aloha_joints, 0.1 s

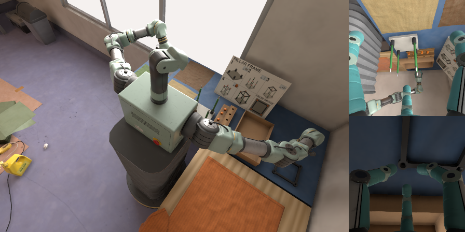R joints 64 65 -76 45 -118 91 -25, 445 -662 858, -1 1 -100, -92 40 1, 40, tips 0 -28 146, 24 14 146, -25 14 147. L joints 73 58 -63 103 -101 103 31, 453 229 1051, -10 -54 -84, 93 26 -27, 142, tips 0 82 147, 71 -41 147, -71 -41 147. Torso joints 413. Base. Camera -314 -267 1875, 47 26 -85, 58 -81 7
[1.267, 1.020, -1.095, 1.794, -1.758, 1.803, 0.545, 1.00, 0.000, 0.082, 0.147, 0.071, -0.041, 0.147, -0.071, -0.041, 0.147, 1.113, 1.141, -1.318, 0.788, -2.053, 1.587, -0.431, 0.28, 0.000, -0.028, 0.146, 0.024, 0.014, 0.146, -0.025, 0.014, 0.147, 0.413, 0.000, 0.000, 0.000]

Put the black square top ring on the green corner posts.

[1.267, 1.020, -1.095, 1.794, -1.758, 1.803, 0.545, 1.00, 0.000, 0.082, 0.147, 0.071, -0.041, 0.147, -0.071, -0.041, 0.147, 1.120, 1.135, -1.324, 0.785, -2.046, 1.568, -0.567, 0.28, 0.000, -0.027, 0.146, 0.024, 0.014, 0.146, -0.025, 0.014, 0.146, 0.413, 0.000, 0.000, 0.000]
